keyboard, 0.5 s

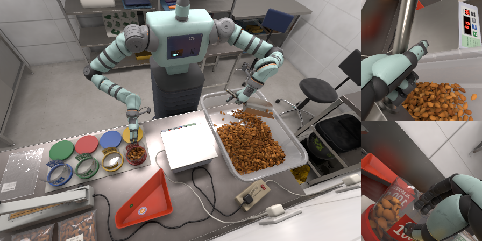R -175 752 385, 5 83 -56, 2 -56 -83, 24, tips 13 22 104, 17 58 105, 3 59 105. L 319 601 527, -1 98 22, 54 -18 82, 0, tips 58 -77 68, 19 -38 48, 4 -37 45. Base. Camera 838, 6 82 56, 100 -7 0

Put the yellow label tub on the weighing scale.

R> a14 r51 s7 i4 e5 index 1 0 0
